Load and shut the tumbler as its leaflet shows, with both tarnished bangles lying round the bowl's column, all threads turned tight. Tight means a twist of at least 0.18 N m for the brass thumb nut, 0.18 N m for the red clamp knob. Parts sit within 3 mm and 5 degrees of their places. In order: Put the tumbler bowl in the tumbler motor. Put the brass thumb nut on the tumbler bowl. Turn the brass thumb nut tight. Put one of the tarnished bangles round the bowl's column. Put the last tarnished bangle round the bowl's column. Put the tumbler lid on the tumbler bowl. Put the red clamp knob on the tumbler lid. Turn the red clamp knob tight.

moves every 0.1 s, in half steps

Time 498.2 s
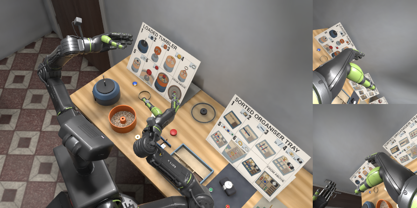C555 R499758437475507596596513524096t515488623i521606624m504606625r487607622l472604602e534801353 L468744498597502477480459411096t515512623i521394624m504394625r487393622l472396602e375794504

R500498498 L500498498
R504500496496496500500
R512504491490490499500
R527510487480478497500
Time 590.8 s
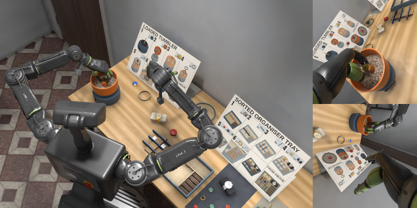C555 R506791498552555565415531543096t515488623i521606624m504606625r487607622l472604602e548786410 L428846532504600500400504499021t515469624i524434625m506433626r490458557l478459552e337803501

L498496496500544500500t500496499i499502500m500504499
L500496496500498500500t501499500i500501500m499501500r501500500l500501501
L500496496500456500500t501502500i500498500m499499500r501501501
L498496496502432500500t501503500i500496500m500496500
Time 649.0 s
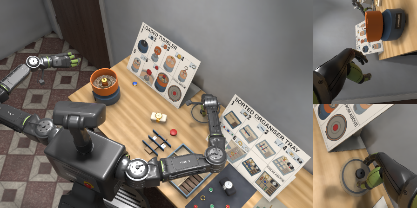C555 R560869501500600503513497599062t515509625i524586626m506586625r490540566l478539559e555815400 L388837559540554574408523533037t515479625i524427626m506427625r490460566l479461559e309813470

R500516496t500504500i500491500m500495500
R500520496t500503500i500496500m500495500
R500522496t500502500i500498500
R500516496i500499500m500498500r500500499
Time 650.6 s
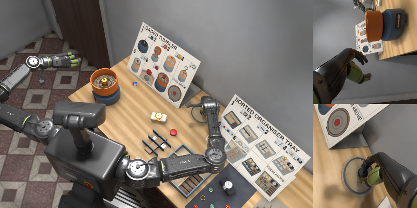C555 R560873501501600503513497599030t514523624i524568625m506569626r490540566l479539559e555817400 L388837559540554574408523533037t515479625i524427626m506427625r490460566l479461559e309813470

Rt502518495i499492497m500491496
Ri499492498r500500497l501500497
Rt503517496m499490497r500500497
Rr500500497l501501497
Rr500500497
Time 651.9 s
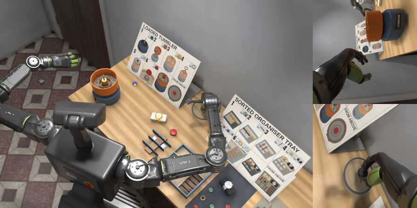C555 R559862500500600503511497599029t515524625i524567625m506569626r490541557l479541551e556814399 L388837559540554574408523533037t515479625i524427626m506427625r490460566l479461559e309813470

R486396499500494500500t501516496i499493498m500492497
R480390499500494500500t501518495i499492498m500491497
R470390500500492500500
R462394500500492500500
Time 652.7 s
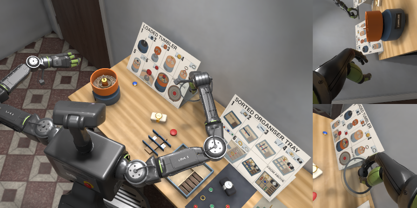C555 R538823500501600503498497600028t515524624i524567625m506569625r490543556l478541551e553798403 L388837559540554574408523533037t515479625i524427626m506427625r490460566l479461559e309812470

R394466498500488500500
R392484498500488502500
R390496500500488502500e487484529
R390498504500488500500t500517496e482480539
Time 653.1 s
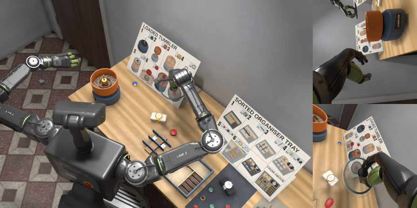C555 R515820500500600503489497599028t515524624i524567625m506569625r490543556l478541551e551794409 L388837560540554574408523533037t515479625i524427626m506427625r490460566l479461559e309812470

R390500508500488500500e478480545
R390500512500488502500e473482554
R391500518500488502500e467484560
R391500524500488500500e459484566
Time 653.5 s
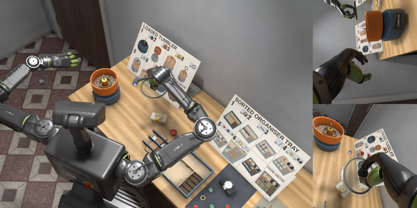C555 R491821504500600503480497598028t514524624i524567625m506569625r490543556l478541551e545790420 L388837560540554574408523533037t515479625i524427626m506427625r490460566l479461559e309812470

R393500528502488500500e452484569
R396498532502488502500e446484569
R398500537500490502500
R400500541500490500500
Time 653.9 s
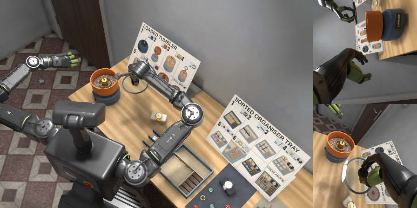C555 R468821512500600502472498596028t514524624i524567625m506569625r490543556l478541551e533787435 L388837559540554574408523533037t515479625i524427626m506427625r490460566l479461559e309812470

R400502545502490500500
R402500547502492500500e419494562
R402502549502492502500e413494559
R402502549502492502500
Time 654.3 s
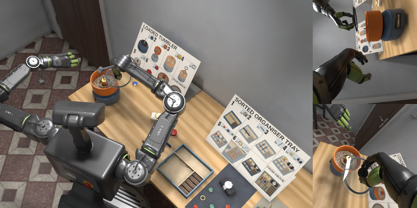C555 R447822523499600503466497594028t514524624i524567625m506569625r490543556l478541551e516786449 L388837560540554574408523533037t515479625i524427626m506427625r490460566l479461559e309813470

R406506547502492500500
R410510545502494500500
R434516534502496502500
R461518518502496502500
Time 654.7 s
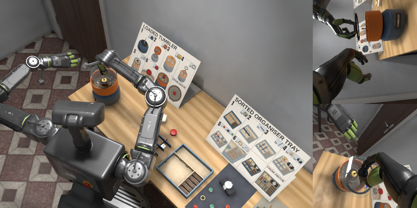C555 R430825531499600503462497593028t514524624i524567625m506569625r490543556l478541551e498788458 L388837560540554574408523533037t515479625i524427626m506427625r490460566l479461559e309812470

R488510507
R500502500
hold
hold
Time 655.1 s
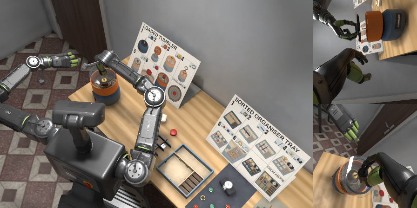C555 R429826533499600503462496592028t514524624i524567625m506569625r490543556l478541551e496790459 L388837559540554574408523533037t515479625i524427626m506427625r490460566l479461559e309812470

R500506496498500500500
R498514496
R500518496
R500520496e496502502
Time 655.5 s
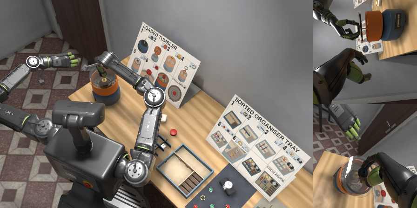C555 R428830533499600502461497592028t514524624i524567625m506569625r490543556l478541551e496791459 L388837560540554574408523533037t515479625i524427626m506427625r490460566l479461559e309812470

R502520496
R502516496
hold
R502500498
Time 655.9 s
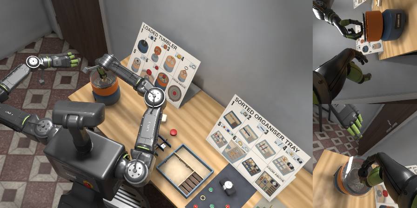C555 R428833533499600502462497592028t514524624i524567625m506569625r490543556l478541551e497792459 L388837560540554574408523533037t515479625i524427626m506427625r490460566l479461559e309813470

hold
hold
R500504496
R500512496
R500516498
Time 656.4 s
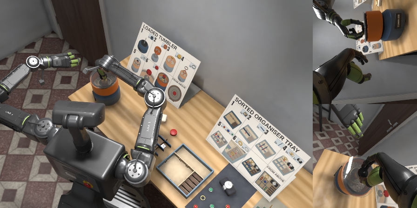C555 R428835532499600502461498592028t514524624i524567625m506569625r490543556l478541551e497793459 L388837560540554574408523533037t515479625i524427626m506427625r490460566l479461559e309813470

R502512498
R502506498
Rt502513497i499494499m500493498
Rt500504499i500498499m500498499
Rt500499500i500501500m500501500
Rt500497500i500503500m500503500
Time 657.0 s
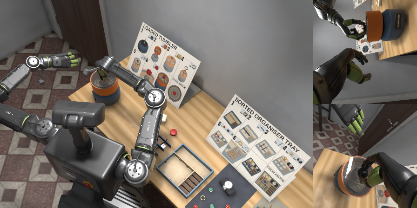C555 R428837533499600502462498592031t514523624i524568625m506570626r490543556l478541551e497794459 L388837560540554574408523533037t515479625i524427626m506427625r490460566l479461559e309813470

Rt500495500i500505500m500505500
Rt501492500i500509500m500508500r500498504l500500503
Ri500507500m500505500r500499504l500499503
Rt501494500r500498507l501498506
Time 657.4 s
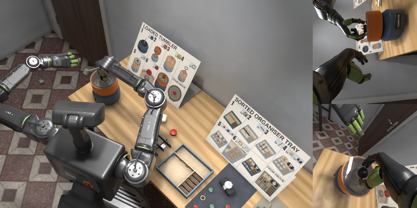C555 R429837533499600502462498592046t515516624i524577625m506577626r490541560l478541554e497794460 L388837560540554574408523533037t515479625i524427626m506427625r490460566l479461559e309813470

Rt501496500l500499503
Rr500500503l500500503
Rt501499500r500500502l500500502
Rt501500500r500500502
Rt501501500
R500496496r500500501l501500501 L502494498t500505500i500494500m500495500
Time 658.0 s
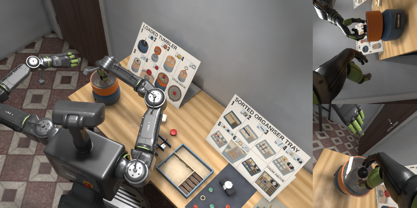C555 R429837533499600502461498592048t515514624i524577625m506577626r490540565l478540558e497794460 L388837560540554574408523533037t515479625i524427626m506427625r490460566l479461559e309813470

R500482496t500502501r500500501 L502478496498498500500
R502466496500500498500t500503501 L508458494496496502500
R514450491500500496500t499502500l500499501 L523434489494494502500t500502500
R527442485502500494500 L545418480492492502500
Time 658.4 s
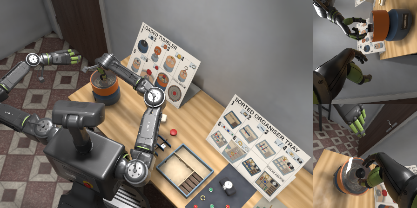C555 R429831532500600502461498592046t515516625i524577625m506577626r490540566l479539559e497791459 L390829559538556574407523530047t515484625i524422626m506422625r490460566l479461559e309812471

R555442473506500492500 L573426470488492505500
R576450462505500488500e556462467 L592448461486490505500
R588460457505500486500e564464461 L604470458486488505500
R590466455505500484500e564468457 L606486456486488505500
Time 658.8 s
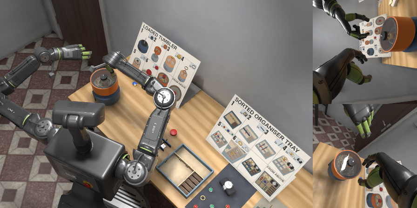C555 R444820525508599506461498592045t515516624i524577625m506577626r490540566l479539560e508783452 L407819552530564571405522521048t515485625i524422626m506422625r490460566l479461559e314810480

R590470453507500482500 L606502454486488505500e547474556
R590470453507500482500 L606510454484488503500
R590472453507500482500 L604514454484486503500
R590474453507500480500 L604520452482486503500
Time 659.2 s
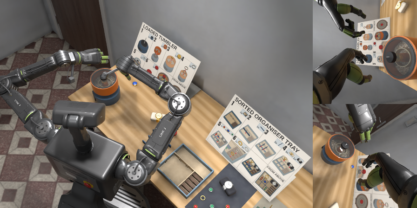C555 R464815516521597512461497592045t515516624i524577625m506577626r490540566l479539560e522779441 L429821543521573565402519509048t515485625i524422626m506422625r490460566l479461559e326804493

R592474451509500478500 L604518450480484503500
R592474451509502476500e547482437 L601518449478484503500
R590474453509502476500e543482436 L597518445478484503500e601472551
R590474453509500476500e543490434 L595518441478484501500e606472542
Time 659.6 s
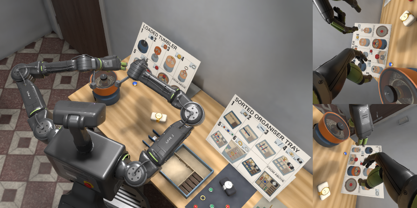C555 R484809507538591518461497592045t515516624i524577625m506577626r490540566l479539560e534775428 L450826532511583555402517495048t515485625i524422626m506422625r490460566l479461559e346799505

R590474451509500476500 L595518439478484501500e610474534
R590474451509500476500 L593520437478482501500
R590476453509500476500 L591518435478482501500
R590476453509502476500 L587520431478484499500
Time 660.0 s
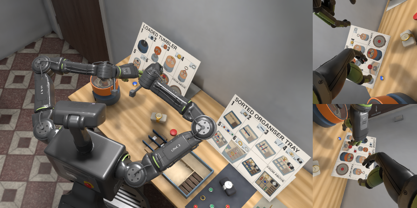C555 R504804497553581525461498592045t515516624i524577625m506577626r490540566l479539560e543776412 L470831519503591542403513480048t515485625i524422626m506422625r490460566l479461559e371795512

R592476453509502476500 L584520427480484499500
R590476453507500478500e530520422 L580520426480484499500e606496494
R590476453507500480500e526522421 L576520424480486497500e599496487
R590474453507500482500 L574520424482486497500
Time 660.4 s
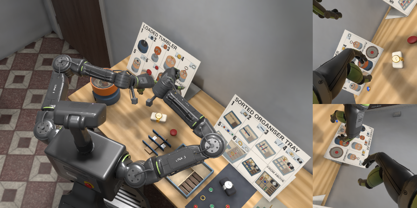C555 R525799487566569529461498592045t515516624i524577625m506577626r490540566l479539560e550781396 L488836503500596528406510466048t515485625i524422626m506422625r490460566l479461559e394794511

R588476455507500484500 L572524422482486497500
R588476455505500484500 L570528422482488497500
R586474457505502486500 L568534424484488497500
R580476460505502486500 L566540426486488495500e582520464
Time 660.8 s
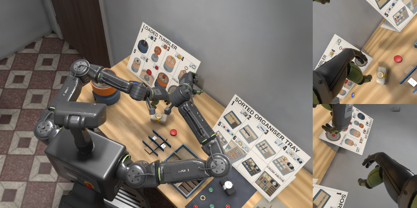C555 R542794479573561532460499592045t515516624i524577625m506577626r490540566l479539560e553789380 L502841488499599517410506457048t515485625i524422626m506422625r490460566l479461559e414797505

R558482469503500490500 L562550431488490495500
R537488478502500494500 L555562437488490497500
R516492491 L543576450488490497500
L530582464490492495500e537568478
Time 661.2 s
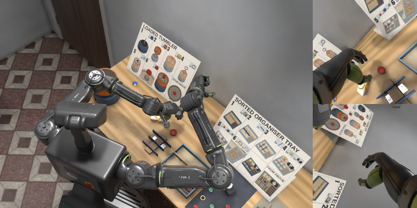C555 R555791473576555533461498592045t515516624i524577625m506577626r490540566l479539560e554793374 L516856472501600506414504449048t515485625i524422626m506422625r490460566l479461559e428805497

R496496500500500498500 L515568481492494496500e519570487
Re498500494 L504546494496496496500e504550492
R496498498 L498524496498498498500
hold
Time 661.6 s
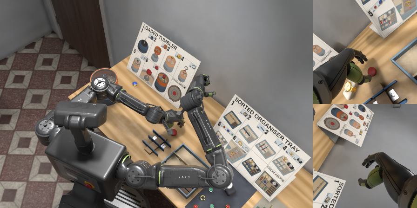C555 R554791474577555533461499592045t515516624i524577625m506577626r490540566l479539560e554793373 L519867470503600502416503446048t515485625i524422626m506422625r490460566l479461559e431816496

hold
hold
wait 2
R494496500 L496498500
R492498500 L494498502
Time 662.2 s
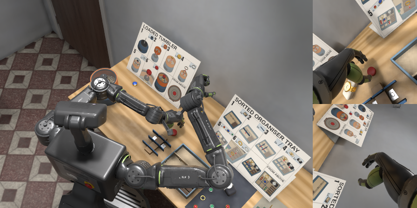C555 R554791474577555533461499592045t515516624i524577625m506577626r490540566l479539560e554793373 L519867470503600502416503446048t515485625i524422626m506422625r490460566l479461559e430816496

hold
hold
hold
L496510496
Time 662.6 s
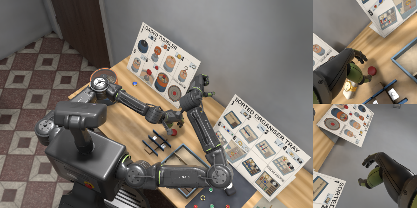C555 R554791474577555533461499592045t515516624i524577625m506577626r490540566l479539560e554793374 L518867470503600502416503446048t515485625i524422626m506422625r490460566l479461559e430816496

L492524492e498532498
R496496500 L492532494e498546496
L494532498e498538496
L496530500e498530496
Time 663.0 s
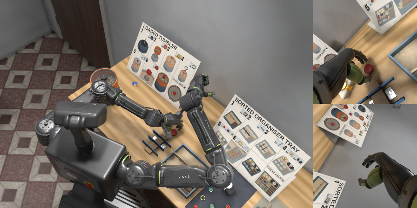C555 R554791474577555533461499592045t515516624i524577625m506577626r490540566l479539560e554792374 L518874469503600502416503446048t515485625i524422626m506422625r490460566l479461559e429823496

L498526500e496530496
L498514500
hold
hold
hold
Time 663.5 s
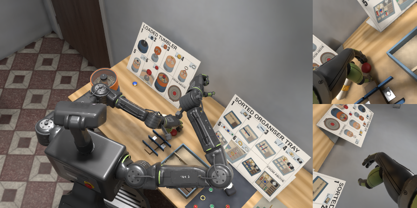C555 R554791474577555533461499592045t515516624i524577625m506577626r490540566l479539560e554792374 L518877469503600502416503446048t515485625i524422626m506422625r490460566l479461559e429827495

Lt500493500i500507500m500506500
Lt500487500i500513500m500512500
Lt500491500i500509500m500508500
Lt500493499i499502499m500502499
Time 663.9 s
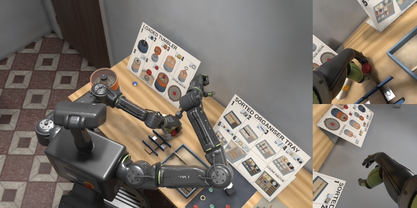C555 R554791474577555533461499592045t515516624i524577625m506577626r490540566l479539560e554792374 L517877469502600501416503446032t515478625i524431626m506431625r490460566l479461559e429827495

Lt501488497i499504498m500504498r500499498l500499498
Lt501481495i499508498m500507497r500500497
Lt501483496m500508498l501500497
Li499509498r500500497l501500498
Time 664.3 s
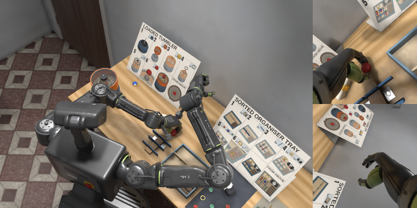C555 R554791474577555533461499592045t515516624i524577625m506577626r490540566l479539560e554792374 L518877469502600502416503446029t515475624i524431625m506431625r491460563l479461557e429827495

Lr500500497l500500498
Ll500500498
Lr499500497l500500498
L498498498
L498494498r500499497l500499498
